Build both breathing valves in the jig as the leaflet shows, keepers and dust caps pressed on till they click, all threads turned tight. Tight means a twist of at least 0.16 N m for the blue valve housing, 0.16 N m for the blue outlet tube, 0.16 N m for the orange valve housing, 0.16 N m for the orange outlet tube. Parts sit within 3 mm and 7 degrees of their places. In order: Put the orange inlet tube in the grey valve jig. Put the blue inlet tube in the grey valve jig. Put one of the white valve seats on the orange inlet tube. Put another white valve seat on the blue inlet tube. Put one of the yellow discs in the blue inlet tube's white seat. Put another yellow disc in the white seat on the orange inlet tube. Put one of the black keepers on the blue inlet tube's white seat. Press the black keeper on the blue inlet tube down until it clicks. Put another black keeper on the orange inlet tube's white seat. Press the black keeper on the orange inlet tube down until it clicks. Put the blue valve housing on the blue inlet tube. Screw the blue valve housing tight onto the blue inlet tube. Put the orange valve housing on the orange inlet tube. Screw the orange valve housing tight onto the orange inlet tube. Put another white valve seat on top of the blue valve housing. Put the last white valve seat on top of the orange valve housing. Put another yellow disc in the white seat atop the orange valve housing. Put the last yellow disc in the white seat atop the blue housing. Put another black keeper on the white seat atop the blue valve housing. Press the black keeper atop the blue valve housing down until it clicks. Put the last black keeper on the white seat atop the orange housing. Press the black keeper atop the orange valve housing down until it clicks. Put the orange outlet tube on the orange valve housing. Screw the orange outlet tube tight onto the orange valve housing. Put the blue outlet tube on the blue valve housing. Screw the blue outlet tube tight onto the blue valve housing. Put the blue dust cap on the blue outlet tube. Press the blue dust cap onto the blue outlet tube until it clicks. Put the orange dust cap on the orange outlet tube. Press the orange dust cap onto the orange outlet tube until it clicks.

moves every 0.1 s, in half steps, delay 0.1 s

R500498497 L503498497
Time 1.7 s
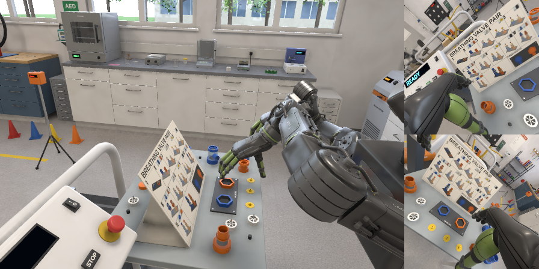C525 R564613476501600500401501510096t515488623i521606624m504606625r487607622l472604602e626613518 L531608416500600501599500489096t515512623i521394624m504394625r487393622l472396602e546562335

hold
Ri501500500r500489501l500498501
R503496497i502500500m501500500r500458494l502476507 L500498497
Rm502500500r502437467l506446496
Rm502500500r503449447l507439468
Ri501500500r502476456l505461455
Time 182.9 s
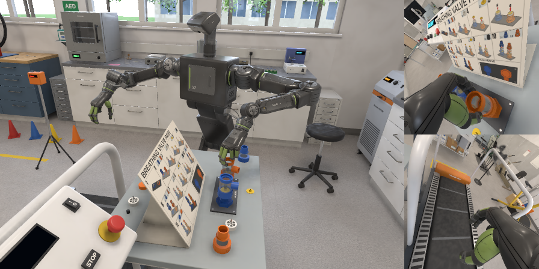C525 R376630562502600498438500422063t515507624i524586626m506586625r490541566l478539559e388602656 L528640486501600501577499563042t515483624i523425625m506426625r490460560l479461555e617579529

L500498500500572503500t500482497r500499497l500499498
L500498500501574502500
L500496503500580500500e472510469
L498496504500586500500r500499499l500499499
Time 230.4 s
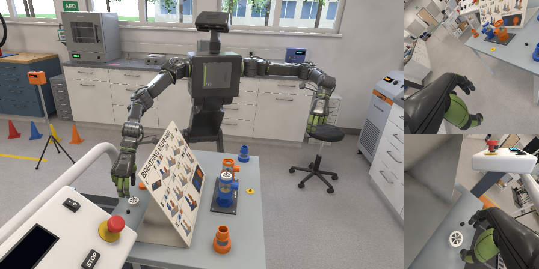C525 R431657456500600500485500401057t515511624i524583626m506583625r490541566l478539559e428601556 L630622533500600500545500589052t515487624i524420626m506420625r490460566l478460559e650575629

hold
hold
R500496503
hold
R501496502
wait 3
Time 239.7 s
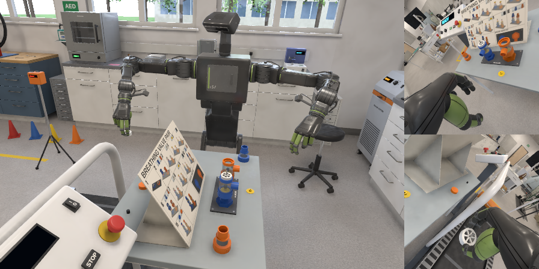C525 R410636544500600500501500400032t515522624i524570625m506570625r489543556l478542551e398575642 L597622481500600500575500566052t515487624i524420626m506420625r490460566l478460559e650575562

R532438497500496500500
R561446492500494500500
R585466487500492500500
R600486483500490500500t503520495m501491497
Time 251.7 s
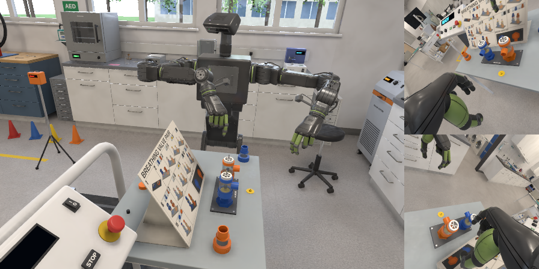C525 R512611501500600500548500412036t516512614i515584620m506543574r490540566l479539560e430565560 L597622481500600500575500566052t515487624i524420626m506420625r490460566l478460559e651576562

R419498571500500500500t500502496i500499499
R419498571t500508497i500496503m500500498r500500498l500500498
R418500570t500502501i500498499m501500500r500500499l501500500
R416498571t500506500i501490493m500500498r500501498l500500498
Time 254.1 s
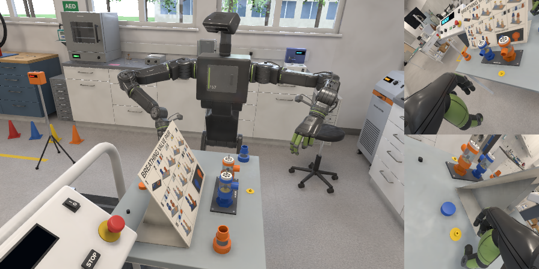C525 R465665526499600501548501412027t516517607i516576607m506543574r490540566l478539559e403588595 L597622480500600500575500566052t515487624i524420626m506420625r490460566l478460559e651575562

hold
hold
R509512508499500498500
R519528513t500503500i500497501
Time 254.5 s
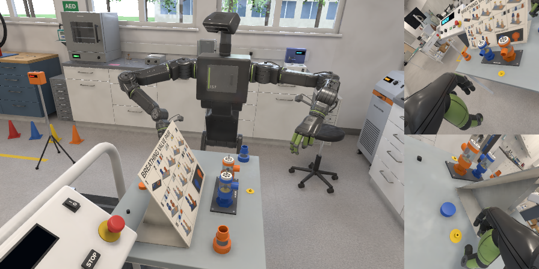C525 R465665526499600500548500412027t516517607i516576607m506543574r490540566l478539559e403589595 L597622481500600500575500566052t515487624i524420626m506420625r490460566l478460559e651575562

R517534515i500498500r500500499l501500499
R510534510i500498500r500500501l501500500
R507532505t500502499i500498499r500500499
R503526503t501500500i500499500r500500501
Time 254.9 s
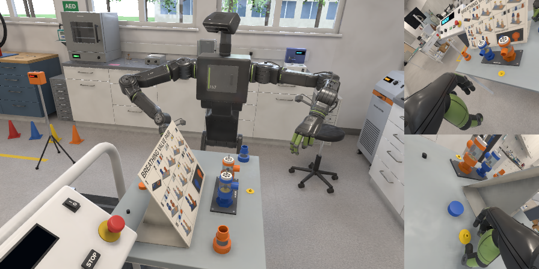C525 R469673528500600500548500412023t516520607i516574608m506543574r490540566l479539559e405594594 L597622480500600500575500566052t515487624i524420626m506420625r490460566l478460559e651575562

R498514501t500501500i500498500m500500499r500500499
Rt500499500i500500501m500500501r500500501
hold
Rt501505500i501495500m500500501
R500500503t501504500
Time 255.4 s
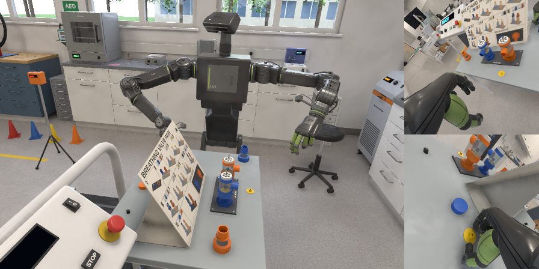C525 R469676528500600500548500412022t516520606i517572608m506543575r490540566l479539559e405595594 L597622481500600500575500566052t515487624i524420626m506420625r490460566l478460559e651575562

Rt501504500
Rt500503500i500495500
hold
Rt500499500i500499500m500500499r500500499
Rt500502499i500497499m500500497r500500497l500500498
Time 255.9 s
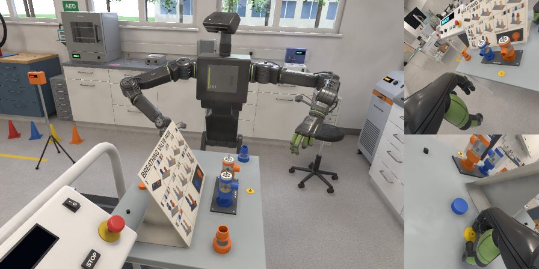C525 R469676528500600500548500412016t517524607i517567608m506543575r490540567l479539559e405595594 L597622481500600500575500566052t515487624i524420626m506420625r490460566l478460559e651575562

Rl500500497
Rt501504499i501496499m500500497r500500497
Rm500500497r500500497l501500497
Rm500500497r500500497
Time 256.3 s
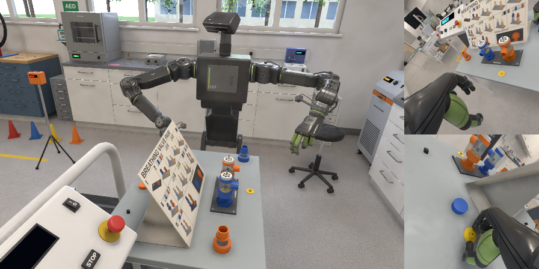C525 R469676528500600500548500412016t517524607i517567608m506543571r490540563l479539557e405595594 L597622481500600500575500566052t515487624i524420626m506420625r490460566l478460559e651575562

Rm500500497r500500497l501501498
hold
R500496503t500503498m500500497r500501498l500501498
R500476503
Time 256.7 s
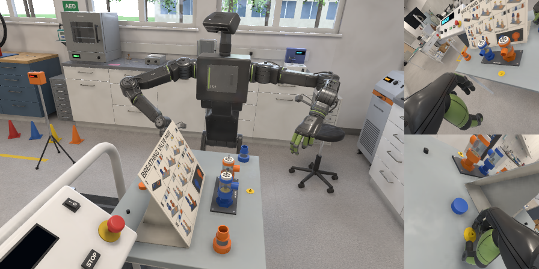C525 R469676528500600500548500412016t517525607i518568608m506543567r490540560l479540554e405595594 L597622480500600500575500566052t515487624i524420626m506420625r490460566l478460559e651575562

R501448502
R508422501i501494498m500501498r500501498l500501499
R524412501e495462491
R554428500e511478466
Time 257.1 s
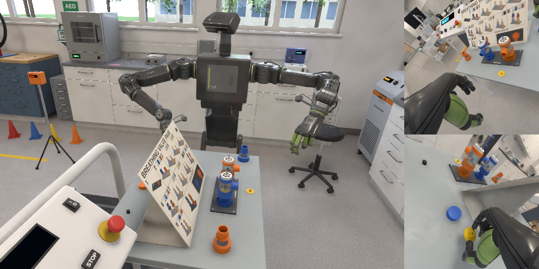C525 R471661528500600499548500412016t517525607i518568608m506544565r490541558l479541552e403589594 L597622481500600500575500566052t515487624i524420626m506420625r490460566l478460559e651575562

R583450497e529500440
R599464494e542510425
R600470493
R601472495
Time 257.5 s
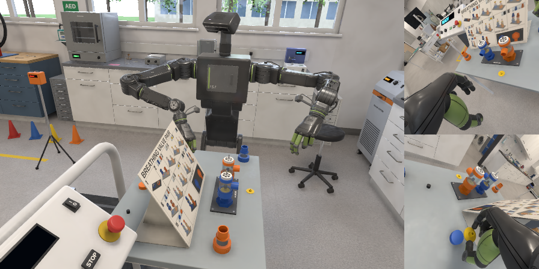C525 R491653526500600500548500412016t517525607i518568608m506544564r490541558l479541552e411590580 L597622480500600500575500566052t515487624i524420626m506420625r490460566l478460559e651576562

R600470496
R597470493
R596468488499500498500
R591464475
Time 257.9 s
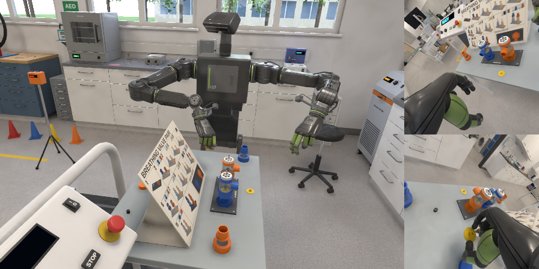C525 R513647524500600500548500412016t517525607i518568608m506544564r490541558l479541552e427591563 L597622480500600500575500566052t515487624i524420626m506420625r490460566l478460559e651575562

R580458458
R557454438
R536454424
R513454415
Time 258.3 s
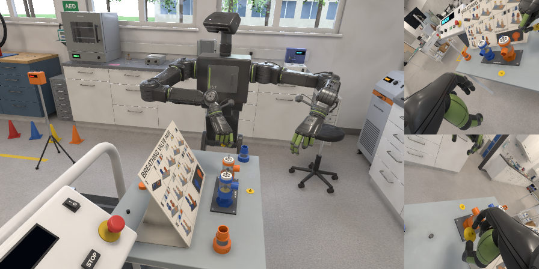C525 R527638510500600500548500412016t517525607i518568608m506544564r490541558l479541552e441586553 L597622480500600500575500566052t515487624i524420626m506420625r490460566l478460559e651575562

R499456410
R492460408
R492470414
R495500440
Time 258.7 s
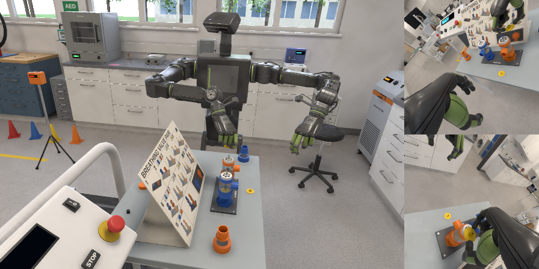C525 R526630490500600500548500412016t517525607i518568608m506544564r490541558l479541552e448581550 L597622480500600500575500566052t515487624i524420626m506420625r490460566l478460559e651575562

R496528470
R495526491
hold
hold
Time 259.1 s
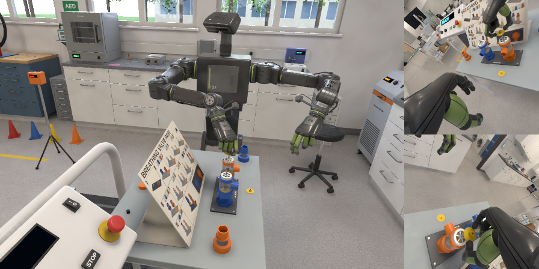C525 R526634485500600500548500412016t517525607i518568608m506544564r490541558l479541552e450583549 L597622480500600500575500566052t515487624i524420626m506420625r490460566l478460559e651575562

hold
R504500507496500501500
R508504509491500502500
R505506509
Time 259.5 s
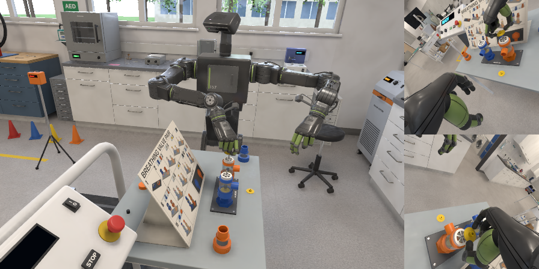C525 R527635486499600496548497413016t517525607i518568608m506544564r490541558l479541552e450583549 L597622480500600500575500566052t515487624i524420626m506420625r490460566l478460559e651575562

R501506504
R497508503
R497510503
R497514503
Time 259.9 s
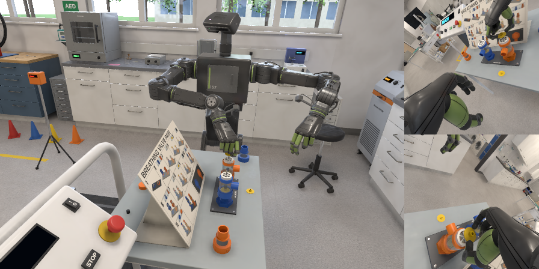C525 R527637486499600496548497413016t517525607i518568608m506544564r490541558l479541552e450585549 L597622480500600500575500566052t515487624i524420626m506420625r490460566l478460559e651575562

R500516503
R500520503
R498524504
R498522504t500502500i501494497r499501500
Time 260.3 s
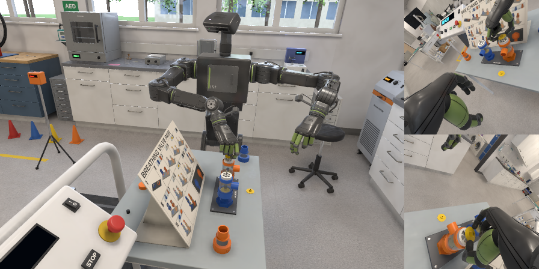C525 R527639486500600495548496413016t517525605i518568608m506544564r490541558l479541552e450586549 L597621481500600500575500566052t515487624i524420626m506420625r490460566l478460559e651575562

R497520503
hold
hold
R498508504t500501501i500495500
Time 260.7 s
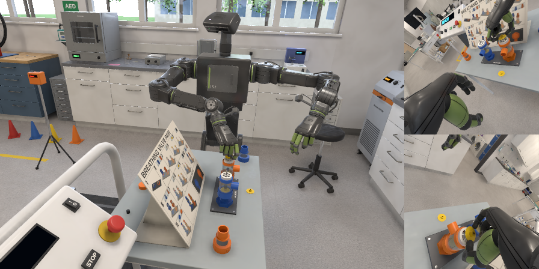C525 R527639486500600495548495413016t517525605i518568606m506544564r490542558l479541552e450586549 L597622481500600500575500566052t515487624i524420626m506420625r490460566l478460559e650576562

R498500504t500501500i500498500
R498498504t500499500i500501500
Rt500496500i500504500
Rt499494501i500506500
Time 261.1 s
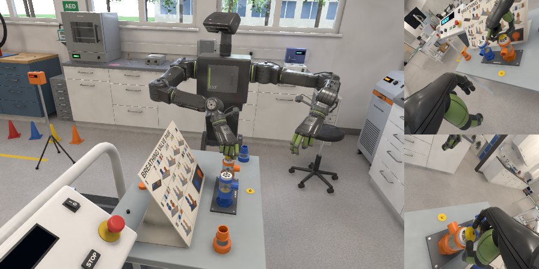C525 R527639486499600496548497413018t517524606i518569607m506544564r490542558l479541552e450586549 L597622480500600500575500566052t515487624i524420626m506420625r490460566l478460559e651576562

Rt499493500i499507500m500499504r500498503l500498502
Rt499496500i499505500m500500506r501497504l501498503
Ri499502501m500500506r500499506l500498506
R498496501m500500506
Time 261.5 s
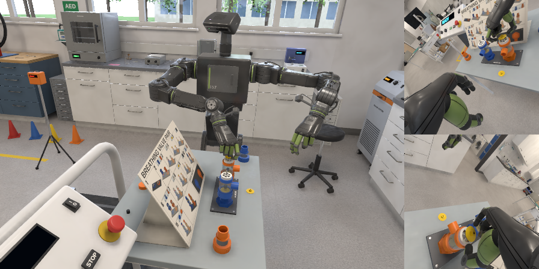C525 R527639487499600496548497413027t516518606i517576607m506544570r490540562l479539556e450586549 L597622481500600500575500566052t515487624i524420626m506420625r490460566l478460559e651575562

R500486500504500499500r500501503l500500503
R502476499509500498500r500500502l501500502
R500480500m500500501r500500502
R500490503
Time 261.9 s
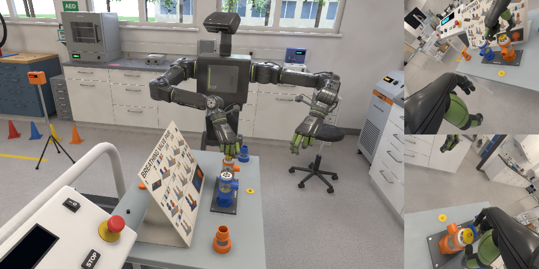C525 R528636486500600500548500412027t516518606i516576608m506544574r490540565l479539559e451584549 L597622480500600500575500566052t515487624i524420626m506420625r490460566l478460559e651575562

hold
Rt501505500i501494500
Rt501511500i501488500
Rt501511500i501488500
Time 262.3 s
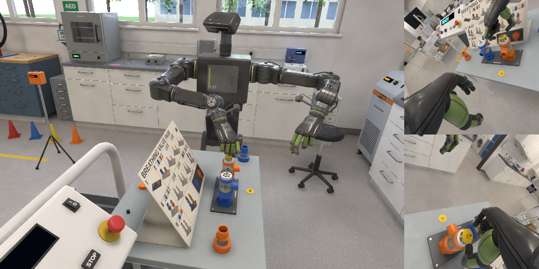C525 R528636486500600500548500412019t517522606i517570608m506544574r490540566l479539560e451584549 L597622480500600500575500566052t515487624i524420626m506420625r490460566l478460559e651575562

Rt501508500i500495500
Ri501497500
Rt500501500i500499500
Rt500495500i501495499m500500499r500500499l500501499
